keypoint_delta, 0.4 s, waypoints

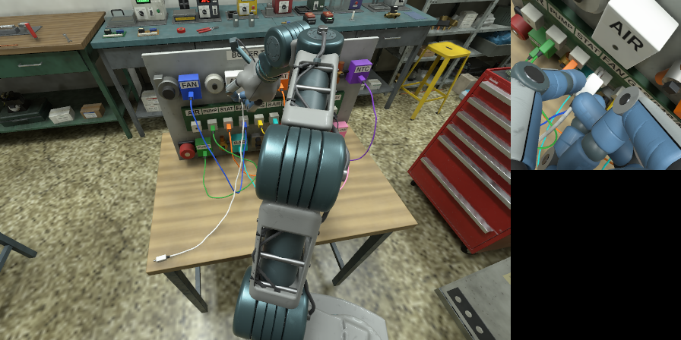R -27 378 598, -34 77 54, 94 25 24, 0, tips 0 -26 158, -23 0 98, 0 -14 135, -1 0 150. Base. Head 9 50. Camera 698, 0 76 65, 100 0 0

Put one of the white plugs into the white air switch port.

R491503515500499503500499502t500529484i500500500m500504505r515500488 B500500500 E500500
